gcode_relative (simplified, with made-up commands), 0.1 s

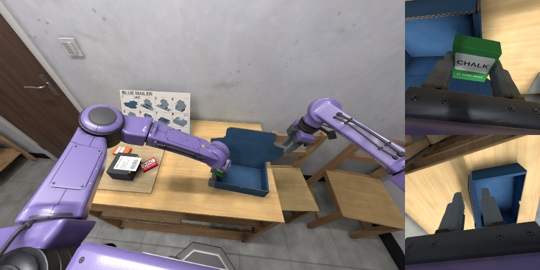R 570 -291 218, 0 14 -99, -100 3 0, 30. L 488 -13 119, 34 -12 -93, 33 94 0, 59. Base. Head 9 48. Camera 128 12 731, 66 10 -74, 16 -99 0

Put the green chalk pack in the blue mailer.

T2 G91 G1 X4.7 Y-26.8 Z-1.4 A0.0 B-0.1 C3.2 S57.4
